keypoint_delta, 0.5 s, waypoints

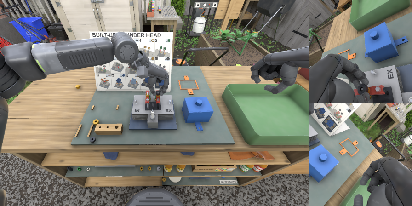R 323 249 299, 1 100 0, -26 0 97, 9, tips 17 29 107, 18 64 108, 6 44 74, -10 40 66, -21 39 59. L 14 353 391, 0 100 0, -92 0 -38, 12, tips 15 -32 124, 25 -58 125, 6 -60 125, -10 -41 57, -22 -42 51. Base. Head 0 45. Camera 497, 0 73 68, 100 0 0

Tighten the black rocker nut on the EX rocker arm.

R500501500499499505502500496t500500500i500500500m500500500r500500500l500500500 L499500501514500524488500477t500474490i496513494m499513494r499499499l500500500 B500500500
